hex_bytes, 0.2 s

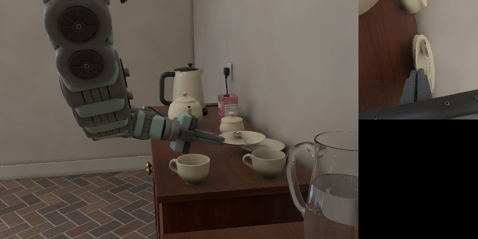R 113 326 1051, 91 31 26, 30 -95 9, 2. Camera 1180, -1 24 97, 100 4 0

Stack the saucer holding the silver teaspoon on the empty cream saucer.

8138579BA7C98157FBFFC
